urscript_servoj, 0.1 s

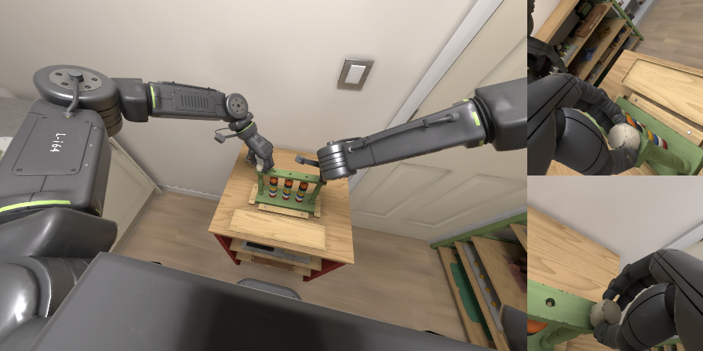R joints 117 20 -136 120 58 -65 129, 486 -104 1009, 0 0 -100, 94 -34 0, 20, tips 12 23 104, 20 56 105, 5 55 104, -8 34 53, -17 33 48. L joints 99 37 -119 89 139 -54 -82, 486 104 1007, 0 0 -100, 34 94 0, 21, tips 13 -22 104, 20 -56 105, 5 -55 104, -8 -34 52, -18 -33 47. Torso joints 808. Base. Head 12 54. Camera 126 17 1468, 57 12 -81, 21 -98 0
servoj([2.0378, 0.3524, -2.3823, 2.0893, 1.0119, -1.1359, 2.2539]) # right
rq_move(192) # right
set_thumb([0.012, 0.023, 0.104]) # right
set_index([0.020, 0.056, 0.105]) # right
set_middle([0.005, 0.055, 0.104]) # right
set_ring([-0.008, 0.034, 0.053]) # right
set_little([-0.017, 0.033, 0.048]) # right
servoj([1.7319, 0.6438, -2.0772, 1.5605, 2.4193, -0.9500, -1.4278]) # left
rq_move(189) # left
set_thumb([0.013, -0.022, 0.104]) # left
set_index([0.020, -0.056, 0.105]) # left
set_middle([0.005, -0.055, 0.104]) # left
set_ring([-0.008, -0.034, 0.052]) # left
set_little([-0.018, -0.033, 0.047]) # left
set_torso([0.808])
set_base([0.000, 0.000, 0.0000])
set_head([0.2098, 0.9437])

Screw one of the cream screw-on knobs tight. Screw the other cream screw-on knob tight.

servoj([2.0112, 0.3113, -2.3468, 2.0387, 1.1207, -1.2319, 2.3559]) # right
rq_move(239) # right
set_thumb([0.015, 0.048, 0.095]) # right
set_index([0.018, 0.043, 0.101]) # right
set_middle([0.005, 0.046, 0.101]) # right
set_ring([-0.008, 0.034, 0.051]) # right
set_little([-0.017, 0.033, 0.046]) # right
servoj([1.6995, 0.5985, -2.0361, 1.4852, 2.4196, -1.0871, -1.5786]) # left
rq_move(238) # left
set_thumb([0.016, -0.047, 0.095]) # left
set_index([0.018, -0.044, 0.102]) # left
set_middle([0.005, -0.046, 0.100]) # left
set_ring([-0.008, -0.034, 0.051]) # left
set_little([-0.017, -0.034, 0.045]) # left
set_base([0.000, 0.000, -0.0001])
